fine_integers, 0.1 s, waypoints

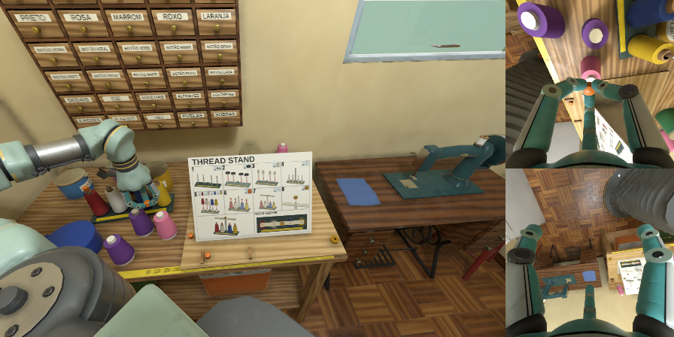R 337 -337 1405, 0 0 -100, 0 100 0, 142, tips 0 -82 147, 71 41 147, -71 41 147. L 266 581 1021, 1 0 -100, 49 87 0, 11, tips 0 12 146, 12 -6 146, -13 -8 146. Base. Camera 93 49 1536, 63 43 -65, 57 -82 0
33653,-33665,140489,-4,-31382,16,14210,0,-8185,14667,7072,4081,14673,-7073,4082,14673,26575,58054,102145,7915,30317,-46,1125,0,1192,14593,1175,-647,14589,-1330,-804,14622,0,0,0

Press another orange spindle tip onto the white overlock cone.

33683,-33733,140488,-6,-31388,7,14210,0,-8180,14669,7068,4079,14675,-7068,4079,14675,26071,62121,104407,9209,30036,38,803,0,-799,13425,-1327,745,12715,1265,719,12736,37,9,1
